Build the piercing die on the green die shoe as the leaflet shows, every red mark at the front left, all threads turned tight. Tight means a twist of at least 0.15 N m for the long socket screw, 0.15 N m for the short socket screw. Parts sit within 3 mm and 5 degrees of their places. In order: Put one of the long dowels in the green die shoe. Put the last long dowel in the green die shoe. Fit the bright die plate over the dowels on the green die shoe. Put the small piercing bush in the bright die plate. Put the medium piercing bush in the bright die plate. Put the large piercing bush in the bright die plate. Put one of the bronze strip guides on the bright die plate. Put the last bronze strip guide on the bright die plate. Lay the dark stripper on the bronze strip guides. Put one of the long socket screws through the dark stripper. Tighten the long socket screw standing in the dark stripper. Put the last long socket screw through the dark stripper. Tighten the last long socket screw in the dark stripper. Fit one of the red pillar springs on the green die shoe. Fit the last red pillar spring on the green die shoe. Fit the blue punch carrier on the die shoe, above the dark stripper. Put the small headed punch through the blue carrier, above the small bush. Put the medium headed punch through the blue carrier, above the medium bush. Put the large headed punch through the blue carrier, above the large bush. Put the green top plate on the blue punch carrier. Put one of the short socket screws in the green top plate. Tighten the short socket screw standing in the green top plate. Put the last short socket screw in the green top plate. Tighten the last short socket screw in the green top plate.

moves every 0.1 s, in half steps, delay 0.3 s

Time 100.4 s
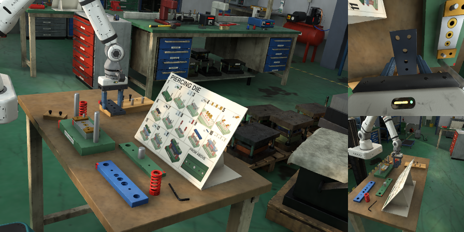C521 R450630602500600500417500444056e395497585

R448460427
R446482424
R448506427
R462542445
R477570469
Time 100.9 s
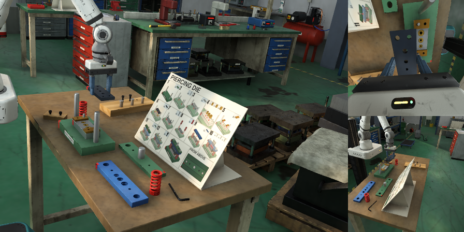C521 R439617586500600500417500444056e379486575

R490576488
R498564496
R498544500
R498530500
R500514500
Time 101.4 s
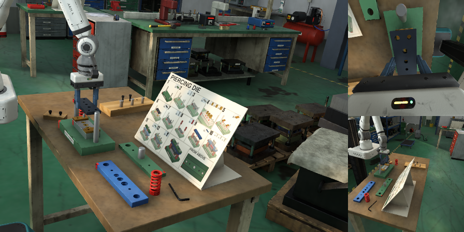C521 R431634576500600500417500444056e389491573

hold
hold
hold
R500500500
R500506500
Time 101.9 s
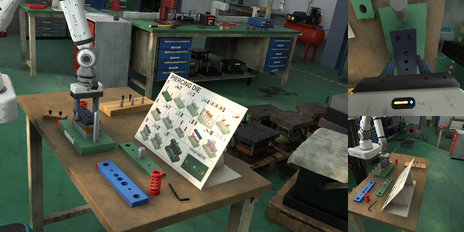C521 R431638576500600500417500444056e394494573

R500508500
R500508500
R500506500
R500508500
R498512500
